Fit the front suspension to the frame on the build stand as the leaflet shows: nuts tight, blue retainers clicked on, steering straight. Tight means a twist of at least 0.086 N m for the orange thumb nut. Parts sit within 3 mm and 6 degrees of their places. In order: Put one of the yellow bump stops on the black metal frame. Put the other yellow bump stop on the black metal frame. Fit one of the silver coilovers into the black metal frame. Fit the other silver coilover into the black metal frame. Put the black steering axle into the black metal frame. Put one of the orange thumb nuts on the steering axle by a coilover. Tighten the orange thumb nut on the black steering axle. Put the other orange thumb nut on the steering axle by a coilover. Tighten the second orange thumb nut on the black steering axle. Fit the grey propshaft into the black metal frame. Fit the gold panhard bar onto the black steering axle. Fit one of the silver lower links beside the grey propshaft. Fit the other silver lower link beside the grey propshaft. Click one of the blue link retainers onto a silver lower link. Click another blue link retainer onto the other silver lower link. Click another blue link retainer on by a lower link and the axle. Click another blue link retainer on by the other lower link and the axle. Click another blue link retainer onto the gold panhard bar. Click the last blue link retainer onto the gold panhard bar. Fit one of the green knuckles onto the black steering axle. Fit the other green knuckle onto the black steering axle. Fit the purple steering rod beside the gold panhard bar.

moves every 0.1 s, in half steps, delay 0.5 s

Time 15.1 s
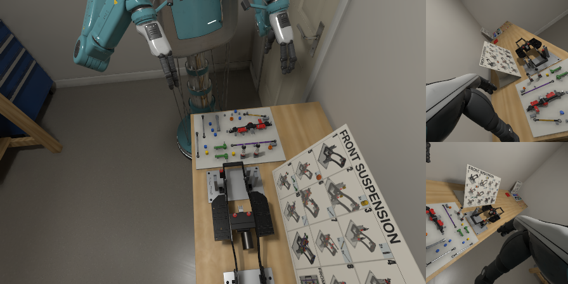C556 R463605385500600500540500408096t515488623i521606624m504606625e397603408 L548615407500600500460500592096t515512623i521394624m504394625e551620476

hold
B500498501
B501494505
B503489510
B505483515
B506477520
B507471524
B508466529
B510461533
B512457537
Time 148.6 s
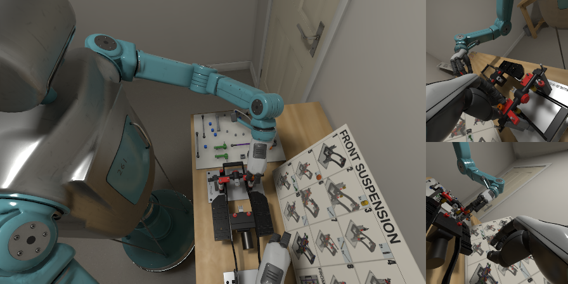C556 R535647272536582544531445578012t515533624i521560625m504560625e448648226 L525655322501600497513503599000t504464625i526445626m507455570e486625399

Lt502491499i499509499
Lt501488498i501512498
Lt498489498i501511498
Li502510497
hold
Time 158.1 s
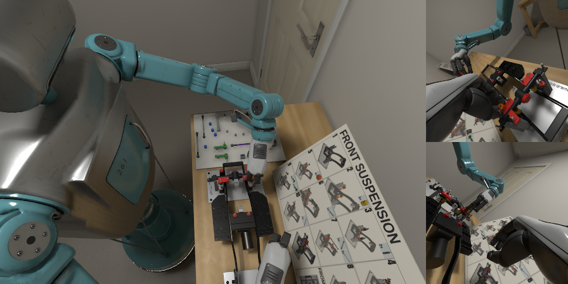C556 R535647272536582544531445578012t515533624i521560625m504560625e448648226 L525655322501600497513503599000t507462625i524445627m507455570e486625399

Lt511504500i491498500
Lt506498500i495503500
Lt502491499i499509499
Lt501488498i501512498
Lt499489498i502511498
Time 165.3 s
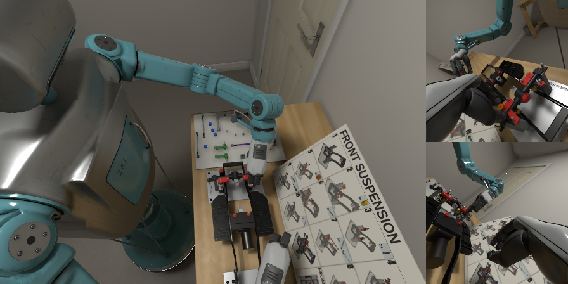C556 R535647272536582544531445578012t515533624i521560625m504560625e448648226 L525656322501600497513503599008t515470625i516437626m506456574e486625399

Li501506499
Lt500493498i500506498m500500499
Lt501488497i501508497m500500497
Lt501487496
Lt501488497m500500497
Li501508497m500500497
Lm500500497
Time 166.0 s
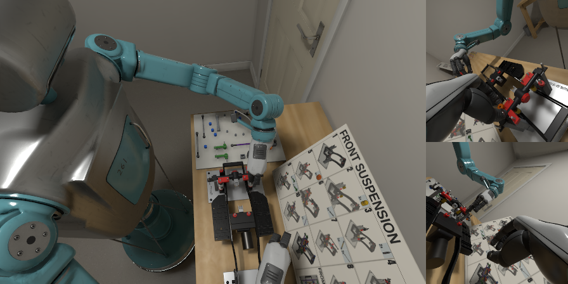C556 R535647272536582544531445578012t515533624i521560625m504560625e448648226 L525655322501600497513503599005t515469625i516442626m506456575e486625399

hold
Lm500500497
hold
hold
Lm500500497
hold
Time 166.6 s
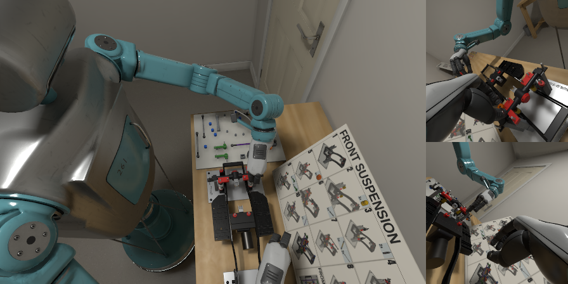C556 R535647272536582544531445578012t515533624i521560625m504560625e448648226 L525655322501600497513502599003t515467625i516442626m506456569e486625399

hold
Lm500500497
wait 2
Lt501494498i501506498m500500502
Lt500503500i500497500m500500503
Lt500505500i500495500m500500504
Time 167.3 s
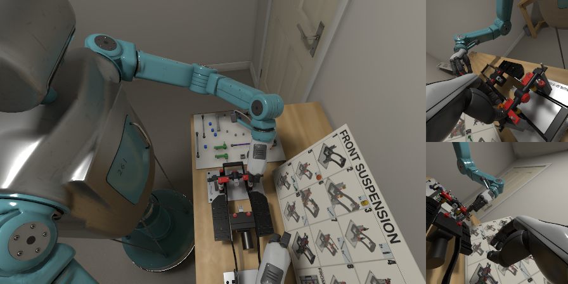C556 R535647272536582544531445578012t515533624i521560625m504560625e448648226 L525655322501600497513502599003t515467625i516442626m506456565e486625399

Lm500500503
L500500500t501503500m500500503
Li499499500
Lm500500502
Lt501497500i500503500
Lt500492499i501508499
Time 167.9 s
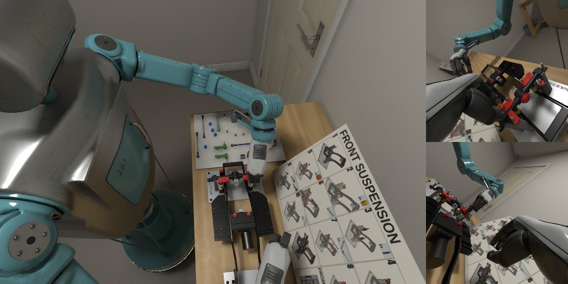C556 R535647272536582544531445578012t515533624i521560625m504560625e448648226 L525656322501600497513502599006t515469625i516440626m506456566e486625399

Lt501487498i502513498m500500501
Lt499488498i502512497
Lt498490498
Lm500500501
Lt498489497i503510497
Lt498489497
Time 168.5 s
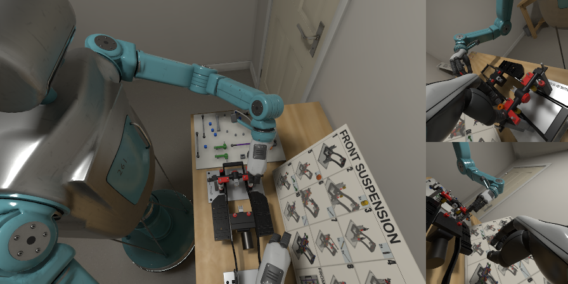C556 R535647272536582544531445578012t515533624i521560625m504560625e448648226 L525656322501600497513503599005t516469625i516442625m506456569e486625399

Lt498488498i504510497
Lt498487498i503511497
Lt498487498
Li501512496
Lt495497499i502503499
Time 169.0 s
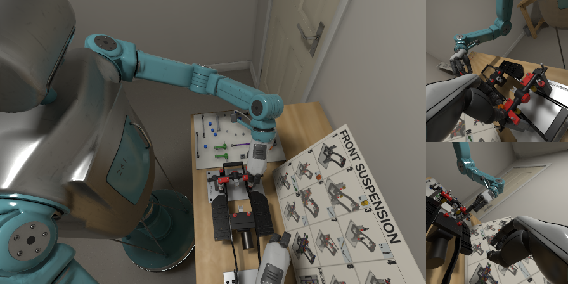C556 R535647272536582544531445578012t515533624i521560625m504560625e448648226 L525655322501600497513503599003t514467625i518443626m506456571e486625399

Lt494499499i503500499
Lt494501500i503497500
Lt497503500i501496500
Lt503505499i497494500
Lt509507499i491494500
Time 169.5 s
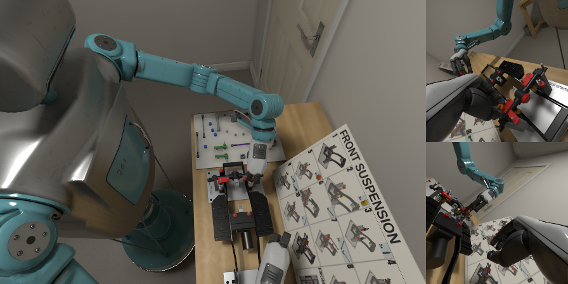C556 R535647272536582544531445578012t515533624i521560625m504560625e448648226 L525655322501600497513502599000t508464625i524446626m506456571e486625399

Lt512506500i489495500
Lt510503500i492499500
Lt506496499i497505499
Lt502490498i500511498
Lt501488498i502512498
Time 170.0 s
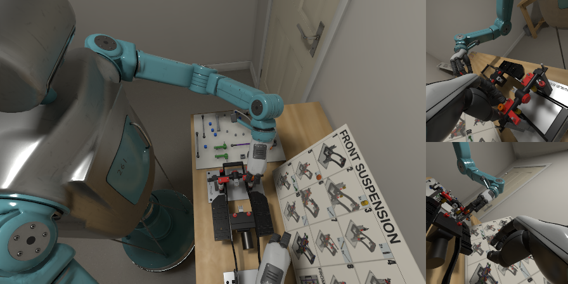C556 R535647272536582544531445578012t515533624i521560625m504560625e448648226 L525655322501600497513503599003t505466625i525441625m506456571e486625399

Lt499489498
Lt498490498i502510497
Lt498490498i502510497
Lt498489497i503511496
Lt498488497
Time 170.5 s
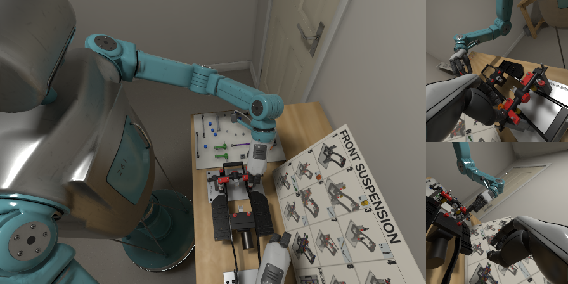C556 R535647272536582544531445578012t515533624i521560625m504560625e448648226 L525656322501600497513503599004t516468624i516442625m506456571e486625399

Lt497488498i503511497
Lt498487498i502511497
Lt499487498i502511497
hold
Lt495498499i504500499
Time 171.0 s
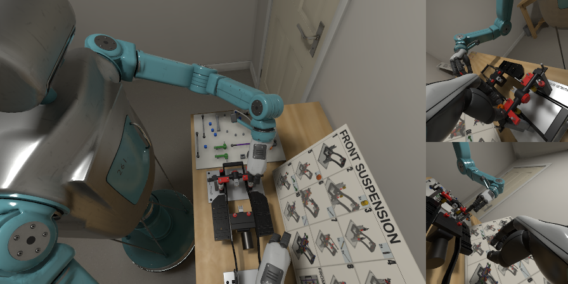C556 R535647272536582544531445578012t515533624i521560625m504560625e448648226 L525655322501600497513503599003t513467625i518443626m506456571e486625399

Lt493500499i505497500
Lt494501499i503496500
Lt499504499i499494500
Lt505506499i493494500
Lt510506500i489494500
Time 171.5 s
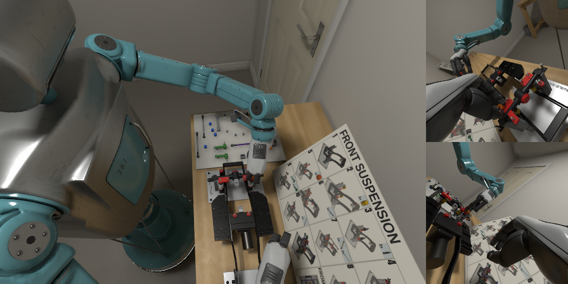C556 R535647272536582544531445578012t515533624i521560625m504560625e448648226 L525655322501600497513502599000t509464626i524447626m506456571e486625399

Lt510504500i490498500
Lt507498500i495503500
Lt503492499i499509499
Lt501488498i501512498
Lt499489498i502511497
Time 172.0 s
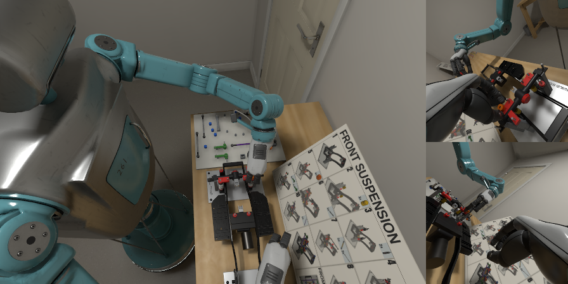C556 R535647272536582544531445578012t515533624i521560625m504560625e448648226 L525655322501600497513502599005t508468624i523440625m506456571e486625399

hold
Lt498490498
Lt498489497i503510496
Lt497488497i503510497
Li503511497
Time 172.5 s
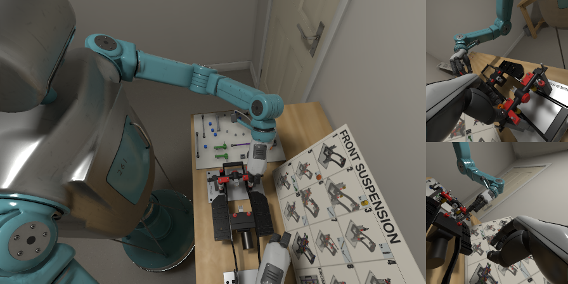C556 R535647272536582544531445578012t515533624i521560625m504560625e448648226 L525655322501600497513503599004t515467625i516442626m506456571e486625399

Lt497487498i503511497
Lt497487498
Lt499487498i501511497
Lt494497499i502501500
Lt493499499i504498500
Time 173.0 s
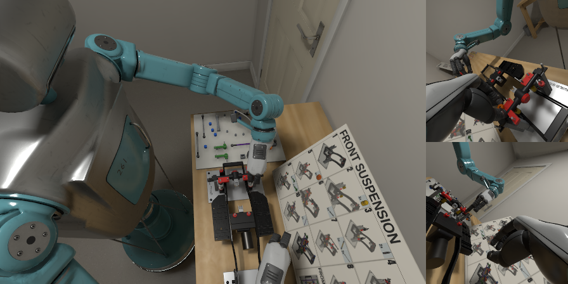C556 R535647272536582544531445578012t515533624i521560625m504560625e448648226 L525655322501600497513502599003t514467625i519443626m506456571e486625399

Lt493500499i504497500
Lt496502499i501495500
Lt502505499i495494500
L502502499t508506499i490494500
Lt511505500i490496500
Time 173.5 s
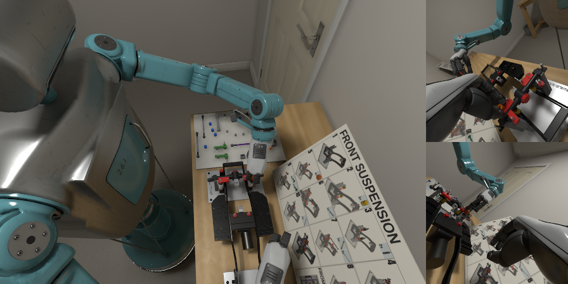C556 R535647272536582544531445578012t515533624i521560625m504560625e448648226 L525655322501600497513502599000t509465626i524446626m506456571e486625399

Lt508501500i493500500
Lt504494499i498506499
Lt502488498i501511498
Lt499488498i502512497
hold
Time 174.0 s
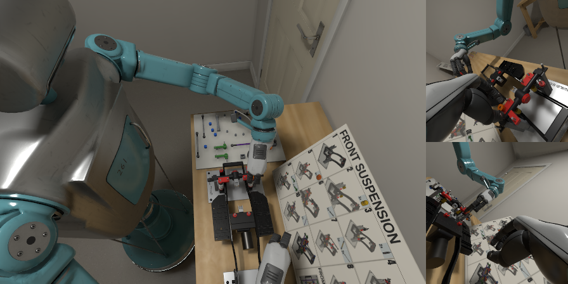C556 R535647272536582544531445578012t515533624i521560625m504560625e448648226 L525655322501600497513502599007t510469625i520439626m506456571e486625399

Lt498490498
Li502510497
Lt498489497i503510497
Lt498488497i504511497
hold
Lt498487498i502511497
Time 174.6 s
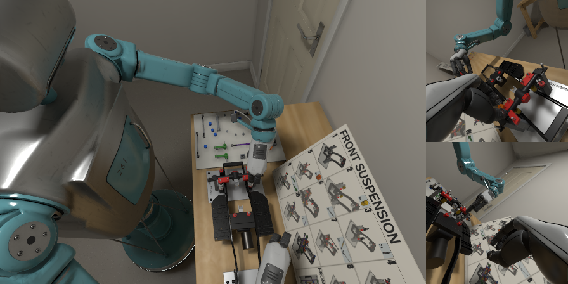C556 R535647272536582544531445578012t515533624i521560625m504560625e448648226 L525655322501600497513503599003t514467625i516443626m506456571e486625399

Li501511497
Lt494496499i503503499
Lt494498499i504501499
Lt492500499i504498499
Lt496501499i503497500
